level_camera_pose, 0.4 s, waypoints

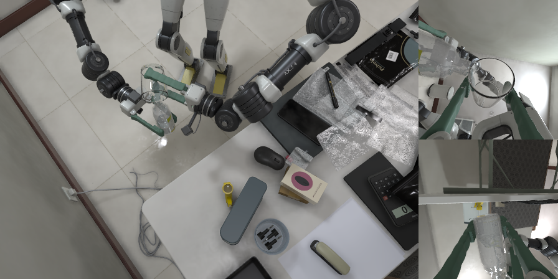R -208 957 380, 79 4 -61, 59 17 79, 49. L -218 811 460, -89 -1 45, 1 -100 -2, 71. Camera 985, -7 94 32, 100 7 0
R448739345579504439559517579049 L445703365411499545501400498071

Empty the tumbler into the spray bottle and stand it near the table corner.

R448739345579504439559517579046 L446701364411491544502401486070
